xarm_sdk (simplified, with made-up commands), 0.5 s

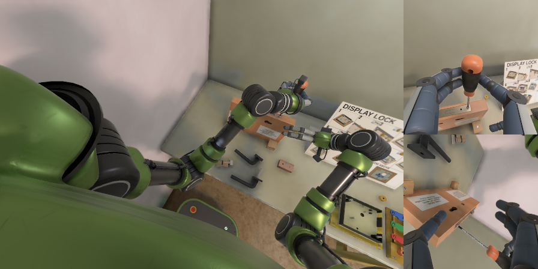R 547 -138 233, 6 91 -41, -47 39 79, 90, tips 0 -54 145, 12 53 147, -12 53 146. L 633 -85 369, 91 -21 -36, -23 -97 -2, 25, tips 0 21 144, 12 -21 146, -12 -21 146. Base. Camera 91 29 825, 43 22 -88, 46 -89 0
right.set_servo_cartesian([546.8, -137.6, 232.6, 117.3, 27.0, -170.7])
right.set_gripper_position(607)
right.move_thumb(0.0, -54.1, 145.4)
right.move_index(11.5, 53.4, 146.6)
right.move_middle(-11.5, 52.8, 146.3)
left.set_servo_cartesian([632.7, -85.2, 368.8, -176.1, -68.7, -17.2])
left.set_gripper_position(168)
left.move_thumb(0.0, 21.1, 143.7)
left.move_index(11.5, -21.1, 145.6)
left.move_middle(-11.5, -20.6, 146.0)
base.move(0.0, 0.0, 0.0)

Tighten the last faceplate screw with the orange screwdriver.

right.set_servo_cartesian([547.5, -138.1, 232.1, 117.4, 27.0, -170.7])
right.set_gripper_position(603)
right.move_thumb(0.0, -54.6, 145.5)
right.move_index(11.5, 53.0, 146.6)
right.move_middle(-11.5, 52.4, 146.3)
left.set_servo_cartesian([631.6, -92.0, 372.6, -177.6, -69.8, 31.6])
left.set_gripper_position(67)
left.move_thumb(0.0, -7.1, 130.3)
left.move_index(11.5, 4.3, 134.5)
left.move_middle(-11.5, 2.8, 136.6)
base.move(0.0, 0.1, 0.0)
